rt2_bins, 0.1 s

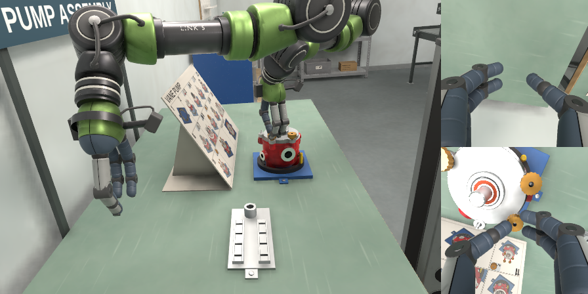R 375 139 982, 1 0 -100, -57 82 0, 11, tips 0 -12 142, 12 16 146, -12 17 146. L 560 586 1053, 0 0 -100, -27 96 0, 30, tips 0 24 145, 12 -23 147, -12 -23 146. Base. Camera 280 959 1319, 26 -87 -41, -97 -24 -9

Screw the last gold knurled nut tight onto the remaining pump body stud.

0 128 128 128 128 128 128 188 128 126 128 128 127 128 128 128 128 128 128 128 128 128 128 194 128 128 128 128 128 128 128 128 128 128 128 128
